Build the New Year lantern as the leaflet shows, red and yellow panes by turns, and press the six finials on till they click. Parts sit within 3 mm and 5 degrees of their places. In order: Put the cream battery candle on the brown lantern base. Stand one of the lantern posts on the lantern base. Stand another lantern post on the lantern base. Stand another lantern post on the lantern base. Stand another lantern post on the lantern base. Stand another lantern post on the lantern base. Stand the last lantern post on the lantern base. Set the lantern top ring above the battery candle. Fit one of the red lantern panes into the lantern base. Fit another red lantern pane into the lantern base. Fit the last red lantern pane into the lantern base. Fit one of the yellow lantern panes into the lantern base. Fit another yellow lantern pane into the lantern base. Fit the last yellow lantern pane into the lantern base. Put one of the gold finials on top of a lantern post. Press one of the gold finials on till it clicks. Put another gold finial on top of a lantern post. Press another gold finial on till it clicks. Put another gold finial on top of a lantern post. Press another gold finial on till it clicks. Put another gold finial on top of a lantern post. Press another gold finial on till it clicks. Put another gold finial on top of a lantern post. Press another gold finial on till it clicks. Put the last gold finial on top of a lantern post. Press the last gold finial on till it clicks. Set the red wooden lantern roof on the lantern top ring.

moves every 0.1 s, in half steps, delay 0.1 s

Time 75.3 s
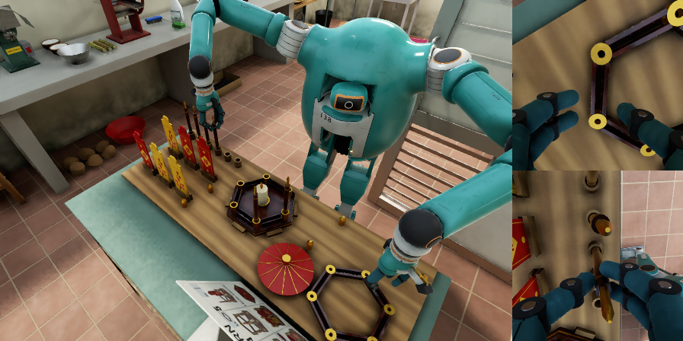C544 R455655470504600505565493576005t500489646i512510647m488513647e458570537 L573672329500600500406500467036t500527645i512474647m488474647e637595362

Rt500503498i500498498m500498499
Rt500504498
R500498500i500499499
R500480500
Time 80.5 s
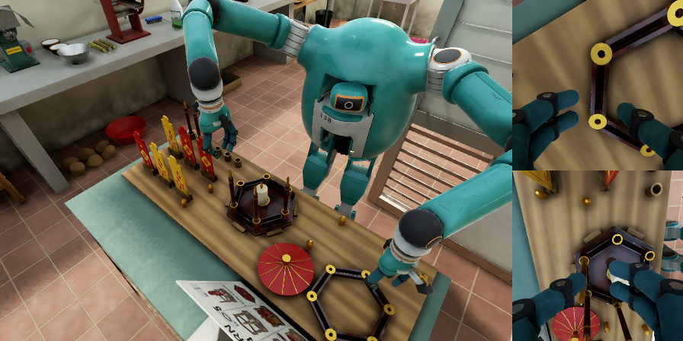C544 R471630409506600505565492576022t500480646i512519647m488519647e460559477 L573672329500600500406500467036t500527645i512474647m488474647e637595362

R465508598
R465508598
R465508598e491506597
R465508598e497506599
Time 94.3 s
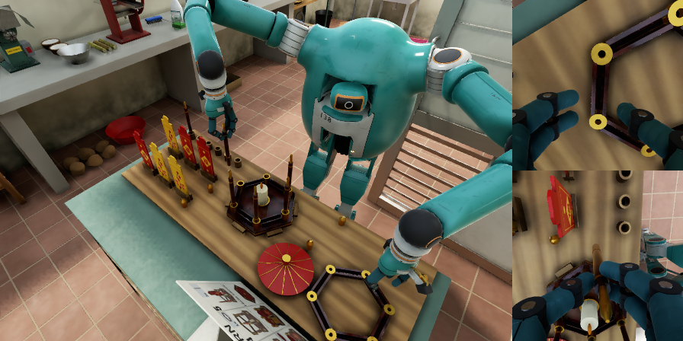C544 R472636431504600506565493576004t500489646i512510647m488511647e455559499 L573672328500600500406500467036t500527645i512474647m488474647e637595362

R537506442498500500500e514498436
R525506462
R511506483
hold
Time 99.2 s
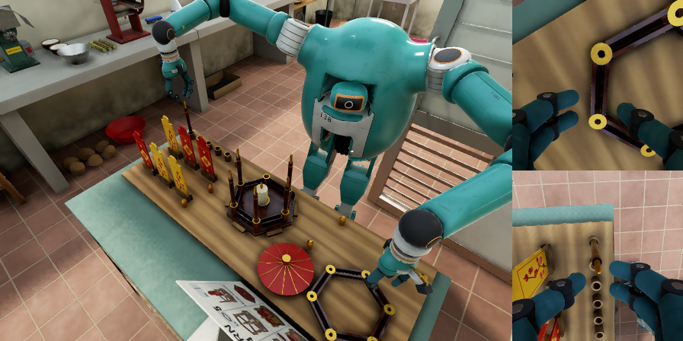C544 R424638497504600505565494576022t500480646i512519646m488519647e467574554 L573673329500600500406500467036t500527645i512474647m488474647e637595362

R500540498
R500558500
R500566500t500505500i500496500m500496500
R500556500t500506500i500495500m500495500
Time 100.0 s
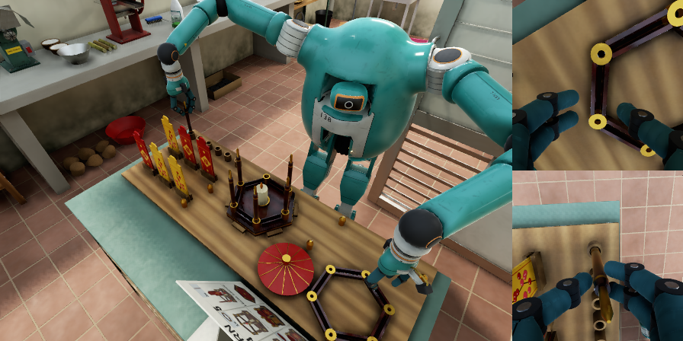C544 R424655497504600505565493576007t500488646i512513647m488512647e465573550 L573672328500600500406500467036t500527645i512474647m488474647e637595362

Rt500503500i500495500m500495500
Rt500503498i500498499m500499499
Rm500499499
hold
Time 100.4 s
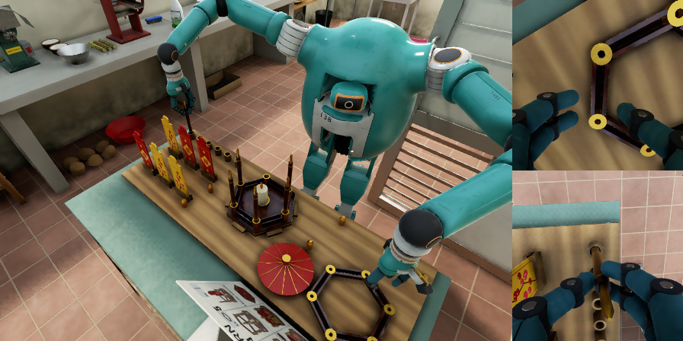C544 R424655497504600505565493576005t500489646i512512647m488511647e465573550 L573672328500600500406500467036t500527645i512474647m488474647e637595362

R500496500
R500478500
R500454500
R502428500e509508515
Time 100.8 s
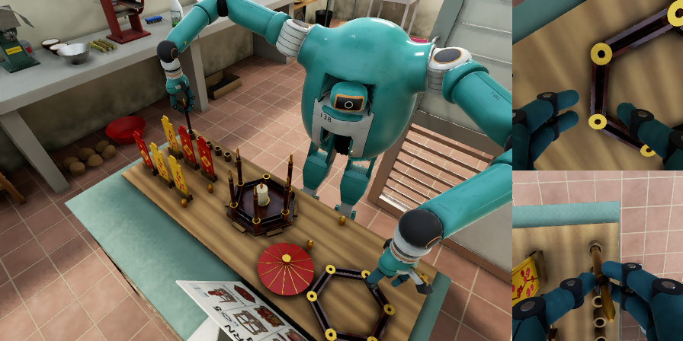C544 R424651497504600505565493576005t500490645i512512647m488511647e465573551 L573673328500600500406500467036t500527645i512474647m488474647e637595362

R507414493e507508511
R532430471e500502500
R557458447e493496489
R572482431
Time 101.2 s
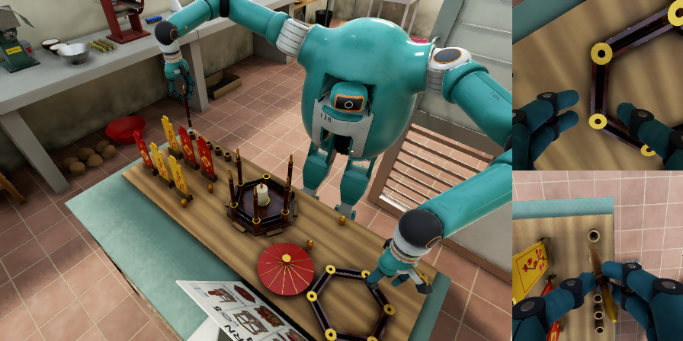C544 R429636493504600505565494576005t500490645i512512647m488511647e467574553 L573672329500600500406500467036t500527645i512474647m488474647e637595362

R578496427
R580504428
R580504428
R578504427
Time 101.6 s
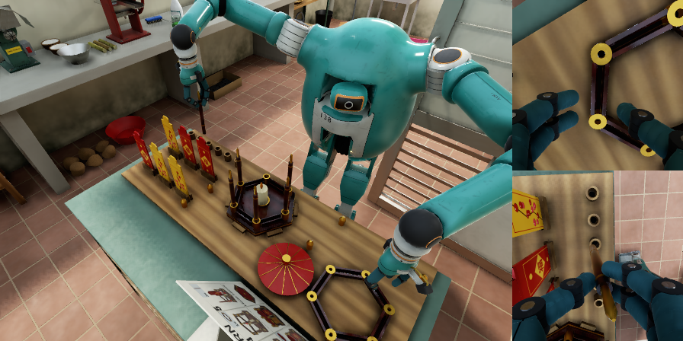C544 R446635477504600506565493576005t500490645i512512647m488511647e463571547 L573672328500600500406500467036t500527645i512474647m488474647e637595362

R578502427
R580502426
R580502426
R580504428e482472417
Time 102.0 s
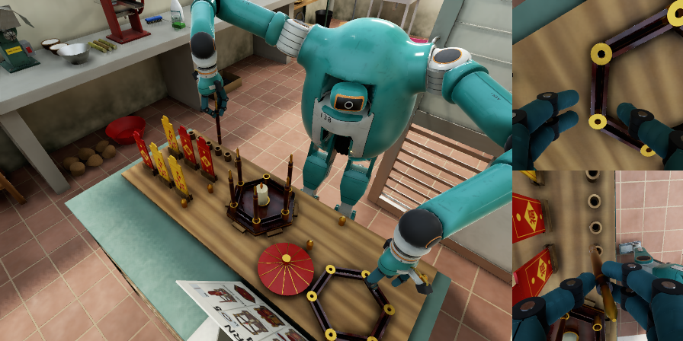C544 R463636461504600506565493576005t500490645i512512647m488511647e458567534 L573672329500600500406500467036t500527645i512474647m488474647e637595362

R580504428498500498500e488468411
R578502429e493470404
R578502429e499474400
R578504427e505478395
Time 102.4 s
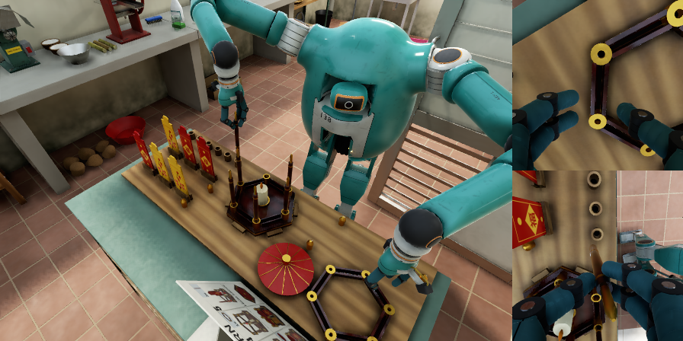C544 R481636446504600506565493576005t500490645i512512647m488511647e455560514 L573672328500600500406500467036t500527645i512474647m488474647e637595362

R578504429e513478396
R574502431
R569502438
R552506455
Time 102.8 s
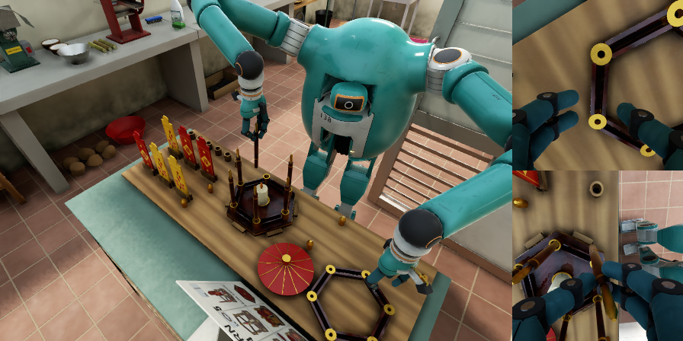C544 R497637431504600506565493576005t500490645i512512647m488511647e458556491 L573672328500600500406500467036t500527645i512474647m488474647e637595362

R532508471
R513506487
hold
R500500500
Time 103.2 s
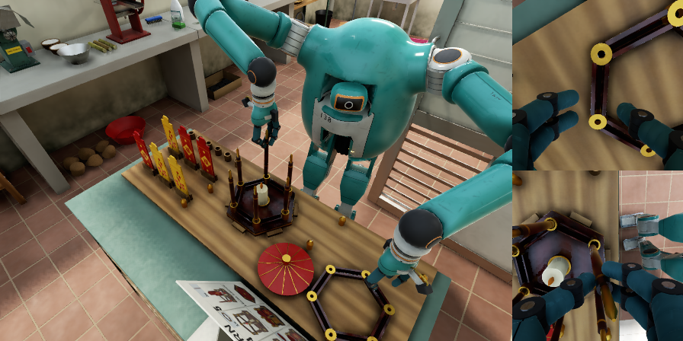C544 R503638425504600505565493576005t500490645i512512647m488511647e461555480 L573673329500600500406500467036t500527645i512474647m488474647e637595362

hold
hold
R502506504
R503514508
R503520506
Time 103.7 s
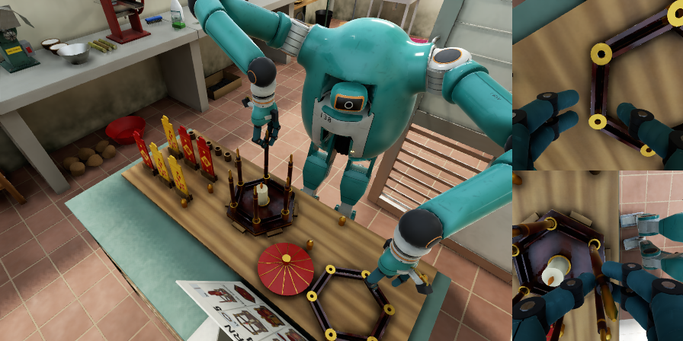C544 R504639425504600505565493576005t500490645i512512647m488511647e460556480 L573673328500600500406500467036t500527645i512474647m488474647e637595362

R500526502
R498530498502500500500
R497532494504500498500
R497530492506500497500
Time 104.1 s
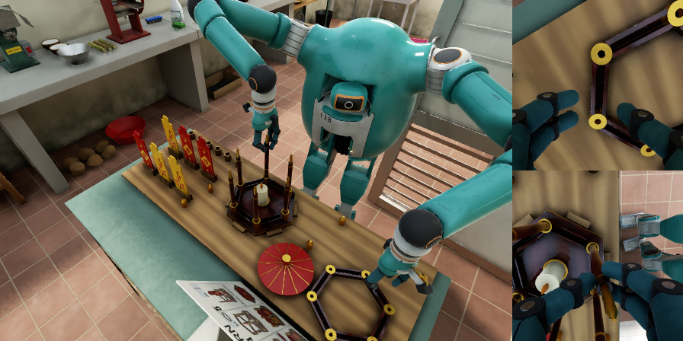C544 R504644426505600506565493576005t500490645i512512647m488511647e460558478 L573673329500600500406500467036t500527645i512474647m488474647e637595362

R497526494
R498516498502500500500
hold
hold
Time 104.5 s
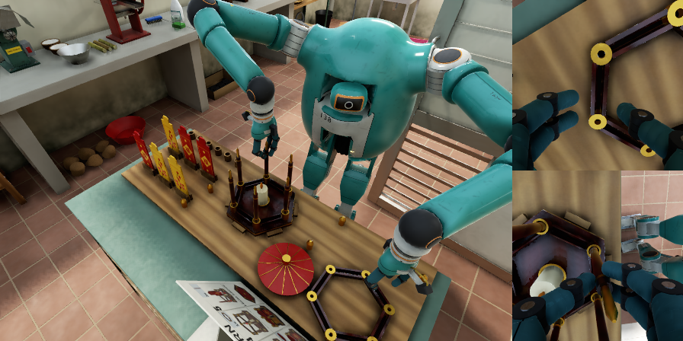C544 R503650425506599509565490575004t500490645i512512647m488511647e460561475 L573673328500600500406500467036t500527645i512474647m488474647e637595362

hold
R500500500t500501500m500498499 L498518498
R500498500i500499500m500499500 L498534498
Rt500499500i500501500m500501500 L498548498
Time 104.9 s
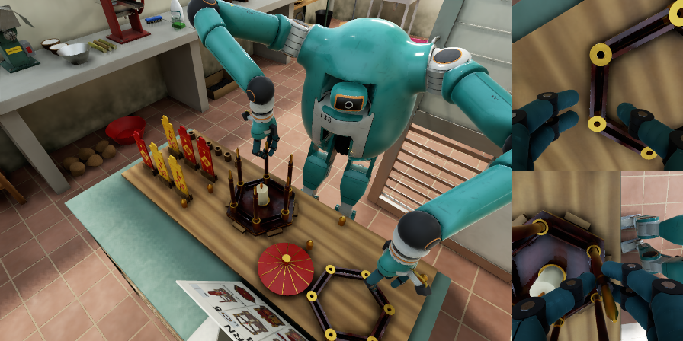C544 R503650425506599509565489575004t500490645i512512647m488511647e460561475 L572675328500600500406500467036t500527645i512474647m488474647e636596362

R500494498t500498500i500503500m500503500 L500552498t500496500i500504500m500504500
R500478498t500496500i500504500m500504500e505484506 L500546500t500495500i500505500m500505500
R500456500t500495500i500505500m500505500 L502532500t500495500i500505500
R500430500t500492500i500506500m500507500 L500516500t500495500i500505500m500505500
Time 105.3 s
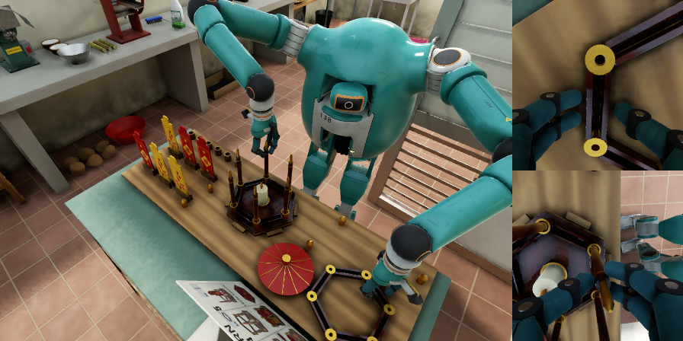C544 R503646425506599509565490575010t500487645i512515647m488514647e460560476 L572685328500600501406500467030t500524645i512477647m488477647e634602362

R496416500t500495500i500502500m500503500 Lt500495500i500505500m500505500
R472422507 Li500505500m500505500
R443444513 Lt500495500i500502500m500505500
R417474520500500500500 Lt500495500i500499500m500505500
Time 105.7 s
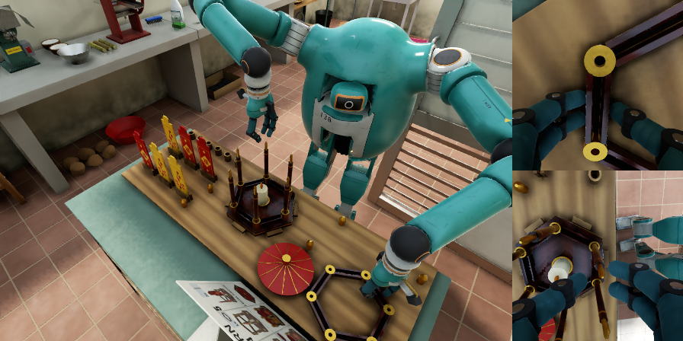C544 R497629427506599509565490575019t500481645i512518647m488518647e460554486 L572686328499600500406499467021t500520646i512482647m488482647e634603362

R403498521e481512560 Lt500497500m500501500
R400510523498500500500 Lt500491496i500508497m500507497
R400510525498500502500 Lt500482491i500516494m500515493
R400510525 Lt500475487i500521492m500521491
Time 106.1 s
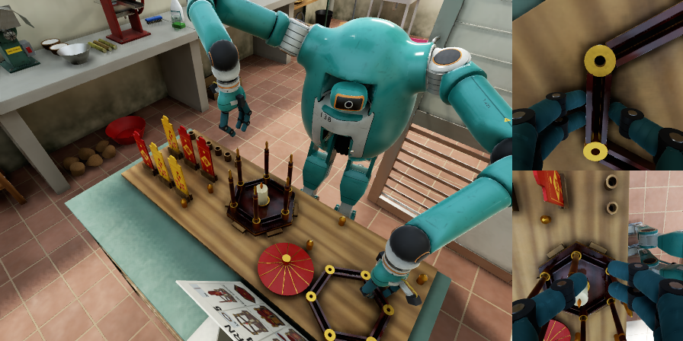C544 R479629431506600507565490575019t500481645i512518647m488518647e456556496 L572686328499600500406499467018t500518645i512483646m488483647e634603362

R400510523498500502500
R406510523 Li500518493
R416510522 L504500502
R439512516 L504480502
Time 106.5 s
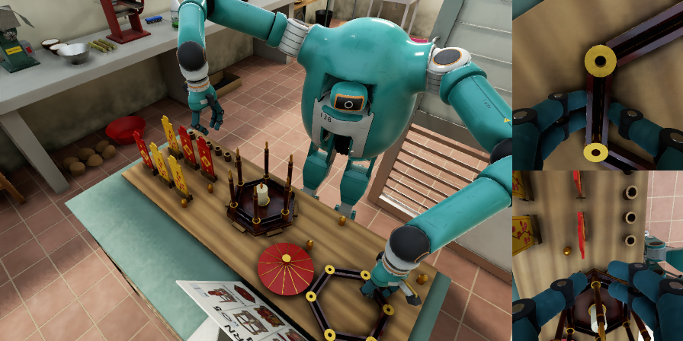C544 R457631436506600506565492576019t500481645i512518647m488518647e454561505 L572686328500600500406500467016t500517645i512484646m488484646e634603362

R465514509498500502500 L502456500
R484510503e502494500 L494424503
Re502494498 L489406513500502500500
L477402530500508502500
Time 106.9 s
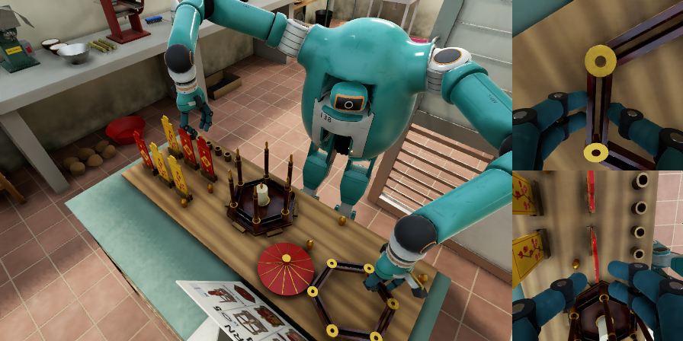C544 R450634437505600505565493576019t500481645i512518647m488518647e454562508 L572674329500600500406500467016t500517645i512484646m488484646e636598362

L466410545500512502500
L459414552500514500500
L457418556500514500500e482454502
L455418558500514502500
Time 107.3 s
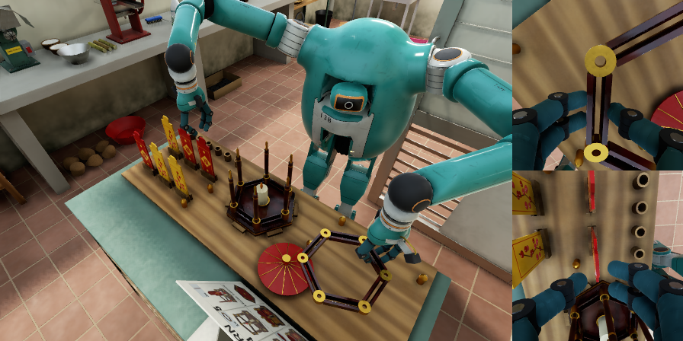C544 R450634437505600505565493576019t500481645i512518647m488518647e454562508 L564655339500600500403500476016t500517645i512484646m488484646e636588362

L457418556500514502500
L457418556500516502500
L457420556502516502500
L455418558502514502500
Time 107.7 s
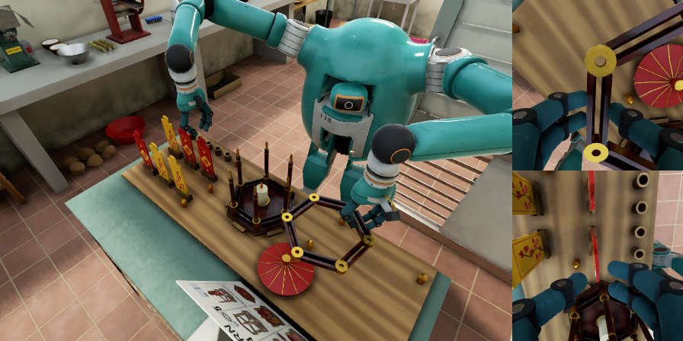C544 R451634437505600505565493576019t500481645i512518647m488518647e454562507 L555637351498600499401498487016t500517645i512484646m488484646e631579362

L453424558500514500500
L448442567500516500500
L443466576500516502500
L437492580500516502500
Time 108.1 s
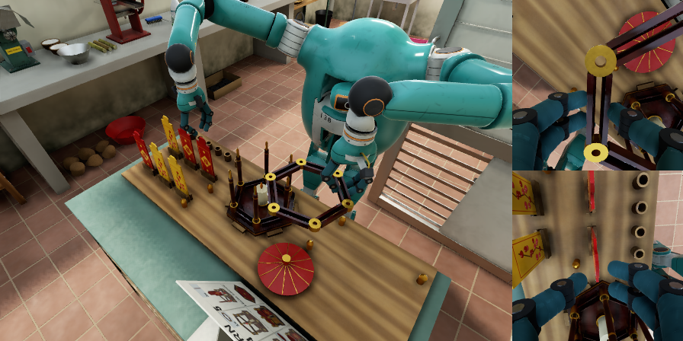C544 R451634437505600505565493576019t500481645i512518647m488518647e454562507 L544623365498600500400498498016t500517645i512484646m488484646e621572364

L435512584500516502500e435496514
L436522586502514502500
L437522584502514502500
L439520580500514502500
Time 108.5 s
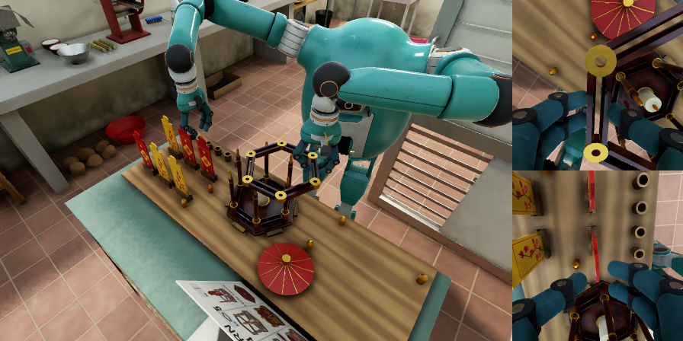C544 R451634437505600505565493576019t500481645i512518647m488518647e454562507 L529626386498600501401498511016t500517645i512484646m488484646e603572369

L444518573500512504500
L459518554500508504500
L475516532500506502500
L487508515
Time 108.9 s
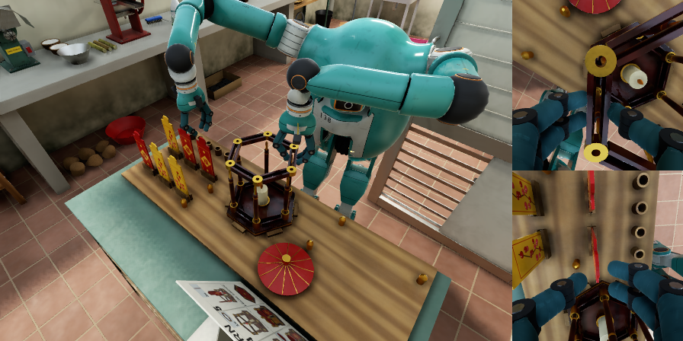C544 R450634437505600505565493576019t500481645i512518647m488518647e454562507 L519630398497600500402497518016t500517645i512484646m488484646e592573373

hold
hold
hold
L502508500500502502500
L500516500
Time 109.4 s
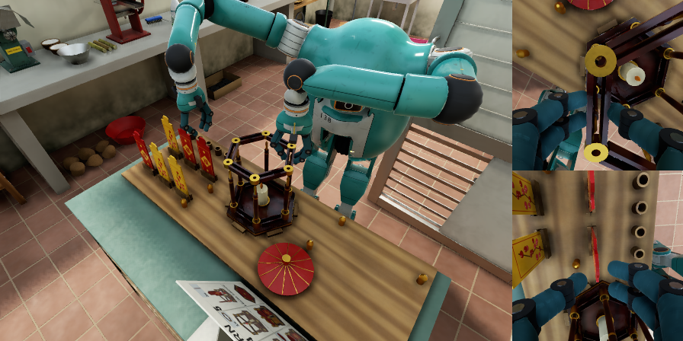C544 R451634437505600505565493576019t500481645i512518647m488518647e454562507 L519630399497600501402497518016t500517645i512484646m488484646e591574373

L500522500498500500500
L500522500
L500526500
L500526500
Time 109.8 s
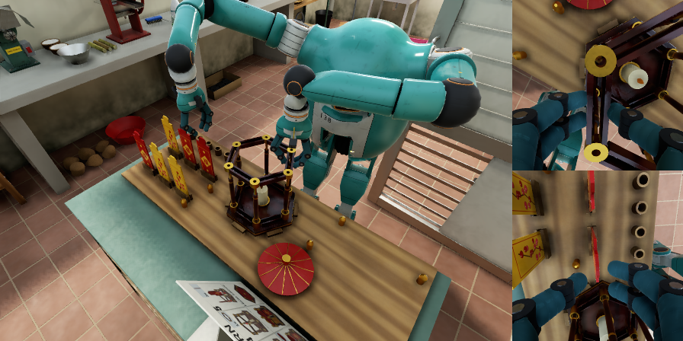C544 R451634437505600505565493576019t500481645i512518647m488518647e454562507 L519634399497600500402497519016t500517645i512484646m488484646e591576373

L500528500
L500528500
L500526502
L500520502
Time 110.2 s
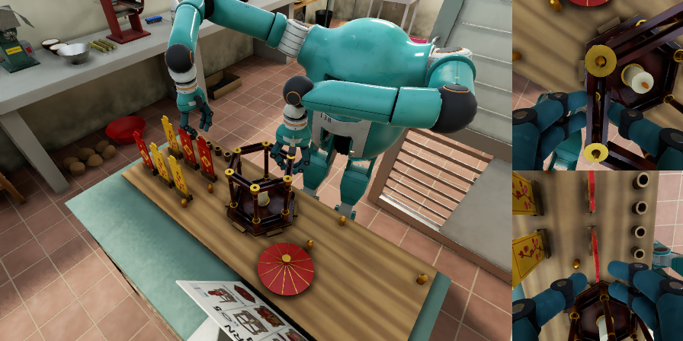C544 R451634437505600505565493576019t500481645i512518647m488518647e454562507 L519641399497600500402497519016t500517645i512484646m488484646e591580372

L500510500
hold
hold
R502522502 Lt500488495i500509497m500510497
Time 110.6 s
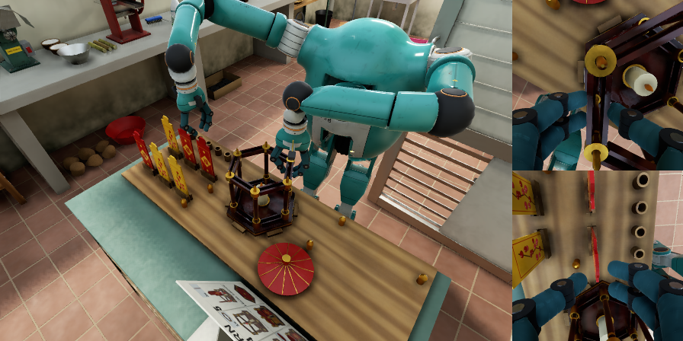C544 R451634437505600505565493576019t500481645i512518647m488518647e454562508 L519643399496600500402497519016t500517645i512484646m488484646e591580372

R502540504t500504500i500496500m500496500 Lt500501500i500501500m500501500
R502544502t500505500i500495500m500495500 Lt500501500i500499500m500499500
R500534500t500505500i500495500m500495500 L500496500t500502500i500497500m500497500
R500520500t500505500i500495500m500495500 L500480500t500502500i500496500m500496500
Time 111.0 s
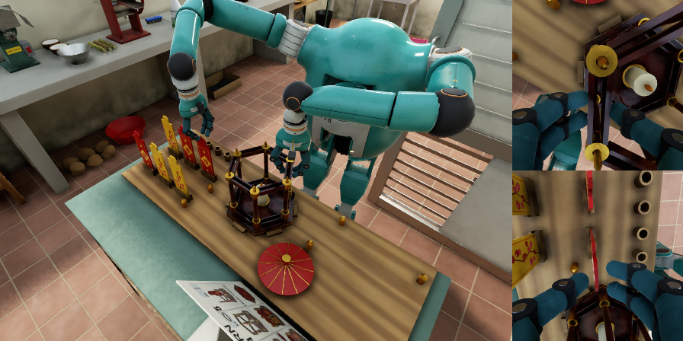C544 R451640438505600506565493576014t500484645i512515647m488515647e453564507 L519643399496600500402496519019t500520645i512484646m488484646e591580372

Rt500505500i500495500m500495500 L506462497500502500500t500499500i500500499m500500499
Rt500505500i500495500m500495500 L531458489500502498500t500501500i500498500m500497500
Rt500505500i500495500m500495500 L558470481500502496500t500502500i500498500
Rt500505500i500494500m500494500 L576494473500504496500t500503500i500497501m500496501
